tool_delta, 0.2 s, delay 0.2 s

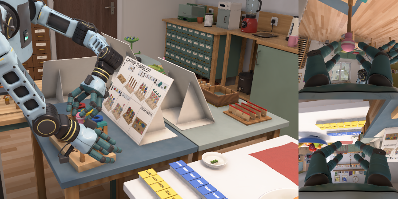R -93 491 847, 71 60 37, -44 -4 90, 29, tips 18 -23 131, 19 23 131, -19 23 131, -19 -23 131. L -217 446 1009, -42 72 -56, 83 5 -56, 44, tips 18 30 131, 19 -30 131, -19 -29 131, -19 29 131. Base. Camera 661, 1 36 93, 100 -4 0

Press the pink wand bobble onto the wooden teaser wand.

R500500500500500500501i500500500m500499500r500500500 L486498439500500500499t500500500i500500500m500499500r500501500 B500500500
